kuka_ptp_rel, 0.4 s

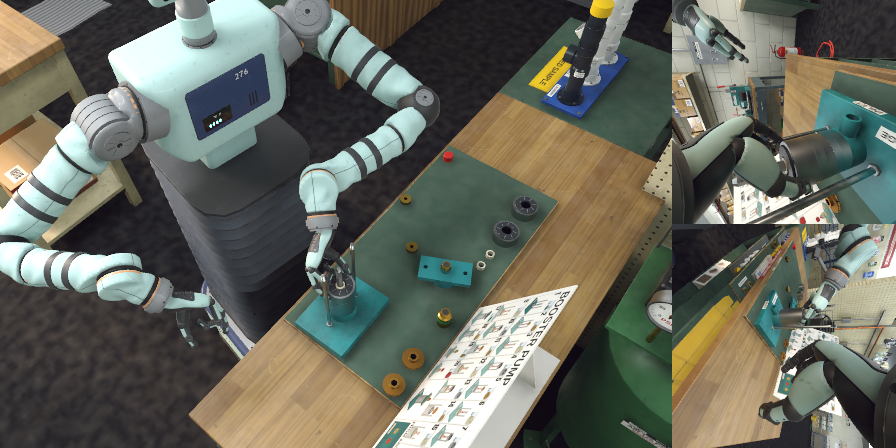R joints -4 66 2 130 86 -60 -37, 399 -307 162, 55 -15 -82, 26 97 0, 32, tips 12 8 104, 12 70 106, 5 37 62. L joints 67 31 -76 112 37 -74 34, 462 -46 137, 68 15 -72, -20 98 1, 35, tips 14 -7 105, 13 -72 106, 6 -37 53. Torso joints 300. Base. Camera 949 -385 1144, -48 35 -80, 64 76 -5

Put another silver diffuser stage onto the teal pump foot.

R: PTP_REL {A1 16.47, A2 -7.94, A3 -13.71, A4 -7.53, A5 -5.48, A6 -3.90, A7 1.24}
R: GRIP(34.8)
R: SET_thumb({thumb_x 0.3, thumb_y -1.7, thumb_z 0.0})
R: SET_index({index_x 0.0, index_y 1.0, index_z 0.0})
L: PTP_REL {A1 0.29, A2 0.05, A3 -0.14, A4 4.24, A5 1.13, A6 -5.26, A7 3.49}
L: GRIP(38.6)
L: SET_thumb({thumb_x -0.6, thumb_y 22.4, thumb_z 2.5})
L: SET_index({index_x -1.2, index_y -21.6, index_z 2.8})
